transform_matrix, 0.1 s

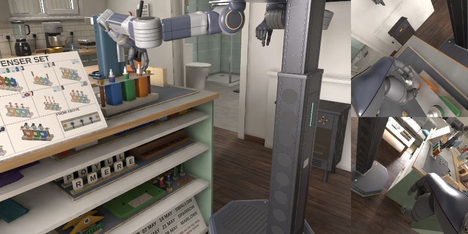R 271 -438 1094, 0 0 -100, -4 100 0, 18, tips 15 24 124, 15 70 126, 7 43 74, -10 40 66, -21 39 59. L 458 331 1040, 0 -1 -100, 22 98 -1, 25, tips 15 -27 124, 24 -67 125, 6 -67 125, -11 -43 56, -22 -42 51. Base. Camera -574 1143 1247, 67 -67 -32, -71 -70 -3
right matrix: -0.999 -0.039 -0.002 0.271 -0.039 0.999 0.001 -0.438 0.002 0.001 -1.000 1.094; gripper: 0.018; thumb: 0.015 0.024 0.124; index: 0.015 0.070 0.126; middle: 0.007 0.043 0.074; ring: -0.010 0.040 0.066; little: -0.021 0.039 0.059
left matrix: -0.976 0.218 0.005 0.458 0.218 0.976 -0.008 0.331 -0.006 -0.007 -1.000 1.040; gripper: 0.025; thumb: 0.015 -0.027 0.124; index: 0.024 -0.067 0.125; middle: 0.006 -0.067 0.125; ring: -0.011 -0.043 0.056; little: -0.022 -0.042 0.051
base: 0.000 0.000 0.000

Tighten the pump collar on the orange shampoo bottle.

right matrix: -0.999 -0.039 -0.001 0.270 -0.039 0.999 0.002 -0.438 0.001 0.002 -1.000 1.094; index: 0.015 0.071 0.126; middle: 0.007 0.043 0.075
left matrix: -0.971 0.241 0.001 0.457 0.241 0.971 -0.001 0.331 -0.001 -0.001 -1.000 1.040; gripper: 0.010; thumb: 0.015 -0.041 0.120; index: 0.023 -0.061 0.123; middle: 0.006 -0.061 0.123; ring: -0.011 -0.042 0.056
